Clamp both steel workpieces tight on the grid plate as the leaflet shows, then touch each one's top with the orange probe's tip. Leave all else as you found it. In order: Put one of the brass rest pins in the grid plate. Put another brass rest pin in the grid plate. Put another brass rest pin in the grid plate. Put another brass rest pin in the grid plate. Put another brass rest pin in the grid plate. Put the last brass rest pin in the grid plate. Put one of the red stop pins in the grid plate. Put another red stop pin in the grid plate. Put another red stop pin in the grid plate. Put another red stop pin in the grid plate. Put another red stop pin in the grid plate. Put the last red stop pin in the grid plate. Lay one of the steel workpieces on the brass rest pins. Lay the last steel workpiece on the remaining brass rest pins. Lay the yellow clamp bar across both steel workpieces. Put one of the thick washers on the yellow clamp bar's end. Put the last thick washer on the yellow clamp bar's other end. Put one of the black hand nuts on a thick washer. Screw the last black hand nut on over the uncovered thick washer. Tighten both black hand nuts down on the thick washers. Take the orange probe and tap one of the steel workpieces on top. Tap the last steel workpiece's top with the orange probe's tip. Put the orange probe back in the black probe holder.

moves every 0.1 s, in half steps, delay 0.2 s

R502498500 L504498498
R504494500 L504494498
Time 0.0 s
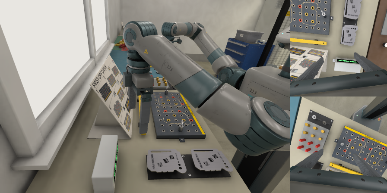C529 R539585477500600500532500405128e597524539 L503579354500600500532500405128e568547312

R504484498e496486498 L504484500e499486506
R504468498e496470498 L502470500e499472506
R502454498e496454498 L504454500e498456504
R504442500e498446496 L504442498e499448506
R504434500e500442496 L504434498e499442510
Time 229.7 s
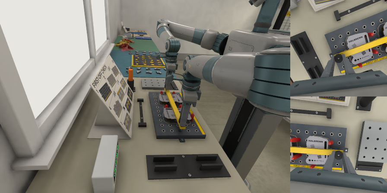C529 R547607475500600500518500598030e542521558 L554606386500600500534500594031e564517304

R502500502500628500500 L502498500500626502500
R502500502500604500500 L502498500500604500500
R502498500500562500500 L502498500500562500500
hold
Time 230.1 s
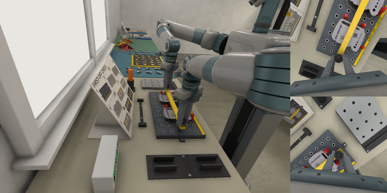C529 R547607475500600500581500559030e542522558 L554606385500600500589500546031e564518304

hold
hold
hold
R502498500500500500512 L502498500500500500512
hold
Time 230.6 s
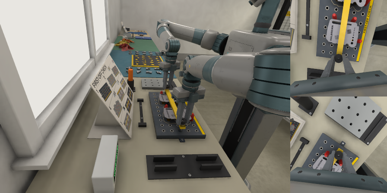C529 R547607475500600500586500550030e542522558 L554606385500600500593500536030e564518304

hold
hold
R502500502500478500500 L502498502500476502500
R502500502500436500500e502498502 L502498502500436502500e498496502
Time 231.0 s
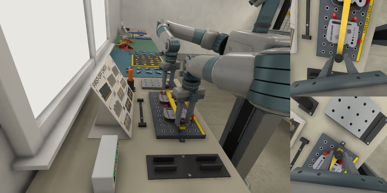C529 R547607475500600500586500550042e542522558 L554606385500600500593500536042e564518304

R502498502500398500500 L502500500500398500500
R502498500498378500500e502494500 L502498500500380500500
R502498500498374500500 L502498500500374500500
R502498500500374500500 L502498502500374500500e498500500
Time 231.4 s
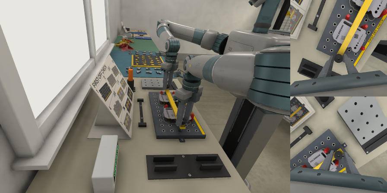C529 R547607475500600500551500586042e542521558 L554606385500600500564500577042e565518304

R502498500500374500500 L502500502500374500500
R502498500500374500500 L502500500500374500500
R502500500500372500500e500500500 L502500500500372500500e498500502
R502500500498372500500 L502498500500372500500
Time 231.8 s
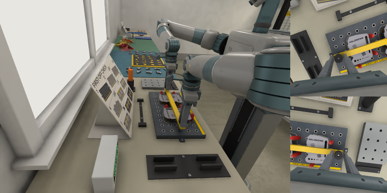C529 R547607475501600500475500597042e542521558 L554606386500600500491500600042e564518304

R502498500498372500500e502494500 L502496500500372500500
R502498500500374500500 L502498500500374500500
R502498502500374502500 L502498500500374500500
R502498500500374500500e500500500 L502500502500374500500e496500502
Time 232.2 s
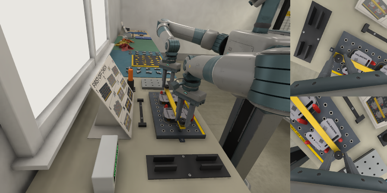C529 R547607475501600500414501551042e542521558 L554606385500600500423500564042e565518304

R502498500500374500500 L502498502500372500500
R502498500500374500500e498500500 L502498502500374500500
R502500502500372500500 L502498500500374500500
R502500500500372500500e500496500 L502498500500374500500
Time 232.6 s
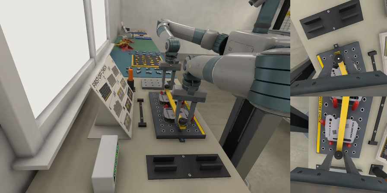C529 R547607475500600500403500475042e542521558 L554606386500600500400500491042e565518304

R502500500500372500500 L502500500500372500500e498500504
R502498500500374500500 L502498500500372500500
R502496500500374500500 L502498500500372500500
R502498502500374500500e500500502 L502498500500374500500
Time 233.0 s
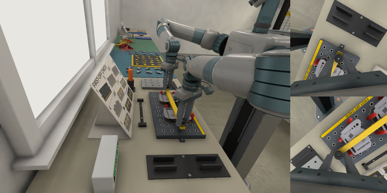C529 R547607475500600500449500414042e542520558 L554606385500600500436500423042e565518304

R502498500500374500500 L502500500500374500500
R502498500500372500500 L500498500500374500500e498500502
R502498500500372500500 L502498502500372500500
R502498500500372500500e500496500 L502498502500372500500
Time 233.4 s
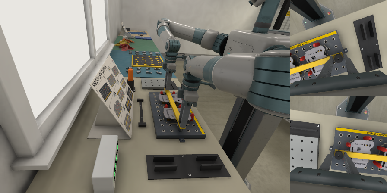C529 R547607475500600500525500403042e542520558 L554606385500600500509500400042e564519304

R502498502500374500500 L502498502500374500500
R502498500500374500500 L502498500502374500500e502500500
R502500500500398500500 L502498500502396500500
R502500500500438500500 L502498500500438500500
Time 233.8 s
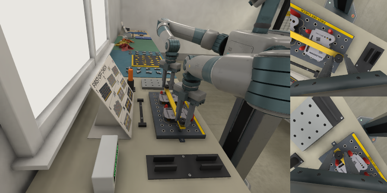C529 R547607475500600500586500449042e542520558 L554606386500600500577500436042e564519304

hold
hold
R502498502500500502460 L502498500500500502460
R502498500500500502460 L502498500500500502460
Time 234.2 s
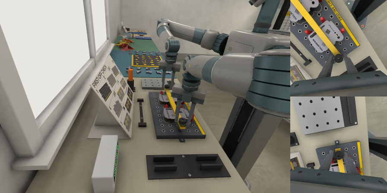C529 R547607475501600500597499474042e542520558 L553606386500600500591500459042e564518304

R502498500500500500463 L502498500500500502469
hold
R502498500500524500500 L502498500500524500500
R502498500500566500500e500498500 L502498500500566500500
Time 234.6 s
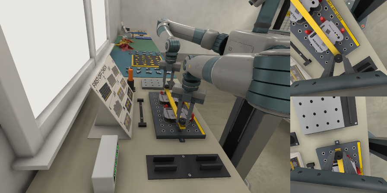C529 R547607475500600500597500474030e542520558 L554606385500600500591500459030e564518304

R502498500500602500500 L502498500500604502500
R502498500500620500500e500498500 L502498500500622500500
R500498500500626500500 L502498500500628500500
R500498500500628500500 L502498500500628500500e500498500
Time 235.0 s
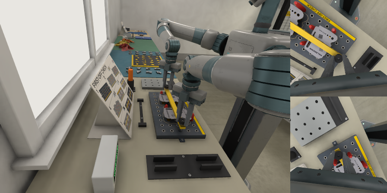C529 R547607475500600500572500430030e542520558 L554606385500600500559500419030e564519304

R500498500500628500500e500504498 L502500500500628500500
R500498502500626500500 L502500500500628500500
R500498502500626500500e502498502 L502500500500630500500
R500498502500628500500 L502500500500630500500e500500500
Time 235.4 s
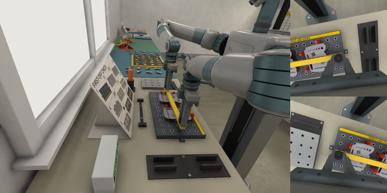C529 R547607475500600500501500400030e542521558 L554606386500600500484500401030e564518304

R500498502500628500500 L502500500500630500500
R500498502500628500500 L502500500500628500500
R500498502500626500500e500504500 L502500500500628500500e502498500
R500498502500626500500 L502500500500628500500
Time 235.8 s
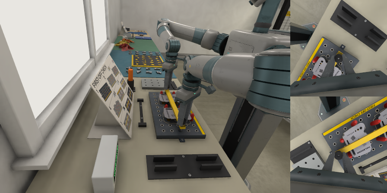C529 R547607475500600500430500428030e542521558 L554606386500600500418500443030e564518304

R500498502500628500500e500502498 L502500500500630500500
R502498502500628498500 L502500500500630500500
R502498502500628498500e500502498 L502500500500630500500
R502498502500628498500 L502500500500628500500
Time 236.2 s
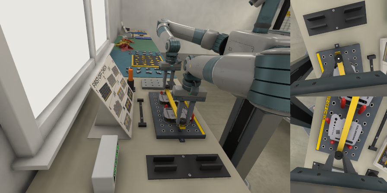C529 R547607475500600500400500499030e542521558 L554606386500600500402500519030e564518304

R502498502500628498500e502498502 L502500500500628500500
R502498502500628498500 L502500500500628500500e500498502
R502498502500626498500 L502500500500630500500
R502498502500628498500 L502500500500630500500
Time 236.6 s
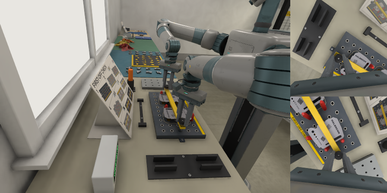C529 R547607475500600500428500570030e541521557 L554606386500600500444500583030e565518304

R502498502500628498500e502504504 L502500500500632500500
R502498502500630500500 L502500500500632500500e498498502
R502498502500632500500 L502500500500634502500
R502498502500632500500 L502500500500636502500
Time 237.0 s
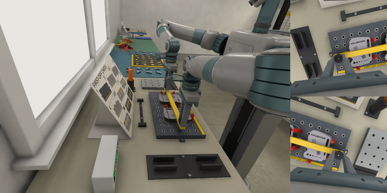C529 R547607475500600500496500600030e542521558 L553606386500600500518500598031e565518304

R502498502500634500500e500506500 L502500500500612500500
R502500502500634500500 L502500500500570500500
R502500502500610500500e500502498
R502500500500566500500
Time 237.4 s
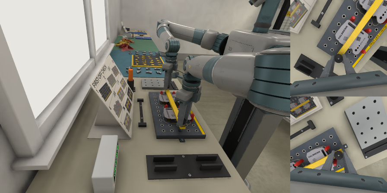C529 R547607475500600500569500573033e542522558 L554606386500600500575500566032e564518304

hold
hold
hold
hold
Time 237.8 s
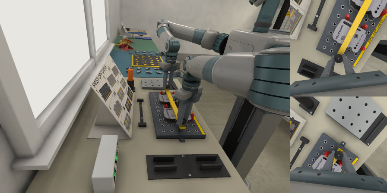C529 R547607475500600500585500552031e542522558 L554607386500600500578500563031e564518304

R502498500500504500515 L502498500500498500515
hold
R502498500500504500500
hold
R502490502 L502490500
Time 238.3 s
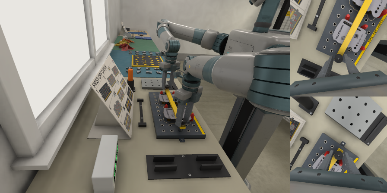C529 R547607475500600500586500551046e542522558 L554607385500600500577500563046e564518304

R502472502 L502474500
R502446500500494500500 L502450500500494500500
R502418500500484500500 L502428498500484500500
R498400502500472500510e519436506 L499416490500472500540e529446493
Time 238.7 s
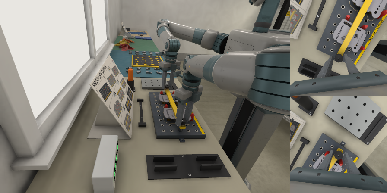C529 R547604475500600499586500550046e542520559 L553604385500600500577500564046e565515304

R488394505500464500500 L494416481500464500540
R471406509500460500500 L491422469500460500540
R451424515500458500500 L483432456500460500540
R430448523502458500500 L480442442498460500524
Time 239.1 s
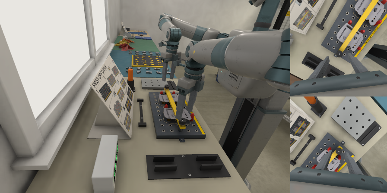C529 R546587476500600499577500564056e547509561 L553590383500600501565500576101e572506301

R409470532502458500500 L475452430498458500500
R393486535500458500500 L472458421500458500500e564500457
R385496538500458500500 L469460415500458500500e562504459
R384498540500460502500 L471462413500458500500e559506464
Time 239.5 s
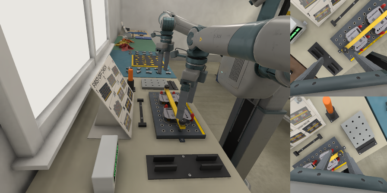C529 R532579480501600500557500582056e548510564 L549580373500600500544500590128e583505293

R382500541500460502500 L471464413498458500500e551508468
R382500541500460502500 L469464413498458500500e544508475
R382500541500460504500 L469464413498460500500e540510478
R385504538500462504500 L469464413498460500500e534506482
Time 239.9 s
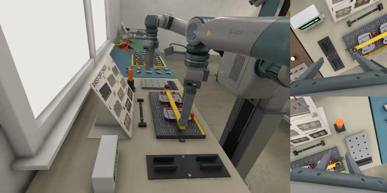C529 R511578487502600499535500594056e547514563 L543573357500600501519499598128e593506287

R393510535500464504500 L471466415498460500500e531506485
R415516529500466504500 L474470426498466500500e521502490
R444522520500470504500 L482476446498474500500
R471518511502478504500 L488482467498484500500
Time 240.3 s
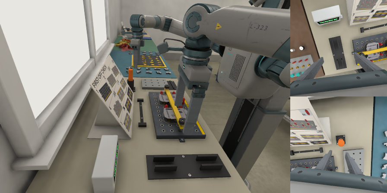C529 R491579493502600499512501599056e544516559 L537567341500600501494499600128e600508283

R490512505 L496490484498492500500
R498504502500496502500
hold
hold
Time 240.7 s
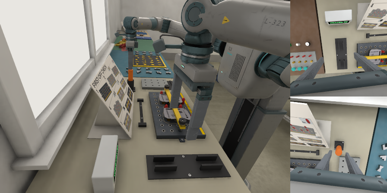C529 R485582495500600500500500600056e542518558 L535565335500600500484500599128e601508283

hold
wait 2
L502498504
hold
hold
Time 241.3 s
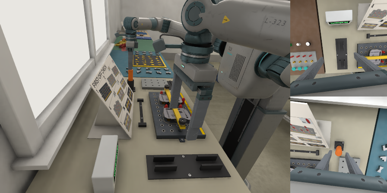C529 R485582495500600500500500600056e543518558 L535565335500600500484500599128e601508283

hold
R502512502
R502528502
R502546502
R500552502
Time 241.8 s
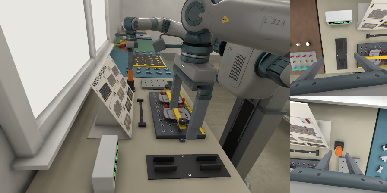C529 R485584495500600500500500600056e542519559 L535565336500600500484500599128e601508283

R502550502
R502540502
R502524500
hold
